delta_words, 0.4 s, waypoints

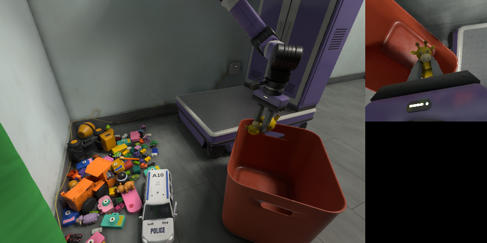R 300 375 588, -6 100 3, -48 -6 88, 27. Camera 690, 1 52 86, 100 -1 0

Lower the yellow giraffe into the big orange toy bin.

R right 32 down 144 near 10 tipnear 1 cw 6 tipright 1 close 27
